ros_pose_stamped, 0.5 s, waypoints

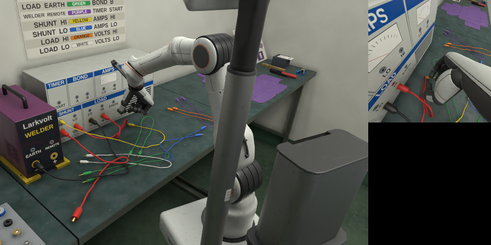R 710 121 84, 22 40 -89, 46 -85 -27, 6, tips 24 48 154, 25 87 157, 9 62 105, -14 57 94, -31 55 84. Base. Camera -440 486 717, 75 -44 -49, -47 -88 8
pose: {position: {x: 0.7100, y: 0.1213, z: 0.0838}, orientation: {x: -0.948, y: -0.214, z: -0.157, w: 0.175}}
gripper: {position: 0.0055}
thumb: {thumb_x: 0.0243, thumb_y: 0.0476, thumb_z: 0.1545}
index: {index_x: 0.0254, index_y: 0.0872, index_z: 0.1565}
middle: {middle_x: 0.0092, middle_y: 0.0616, middle_z: 0.1055}
ring: {ring_x: -0.0141, ring_y: 0.0572, ring_z: 0.0937}
little: {little_x: -0.0305, little_y: 0.0552, little_z: 0.0841}
base: {forward: 0.0000, left: 0.0000, turn_left: 0.000}

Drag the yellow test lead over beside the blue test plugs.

pose: {position: {x: 0.6633, y: 0.0201, z: 0.0594}, orientation: {x: -0.927, y: -0.371, z: -0.049, w: 0.032}}
gripper: {position: 0.0017}
thumb: {thumb_x: 0.0254, thumb_y: 0.0503, thumb_z: 0.1531}
index: {index_x: 0.0262, index_y: 0.0816, index_z: 0.1553}
middle: {middle_x: 0.0093, middle_y: 0.0617, middle_z: 0.1043}
ring: {ring_x: -0.0141, ring_y: 0.0571, ring_z: 0.0924}
little: {little_x: -0.0295, little_y: 0.0552, little_z: 0.0842}
base: {forward: 0.0003, left: 0.0001, turn_left: 0.000}
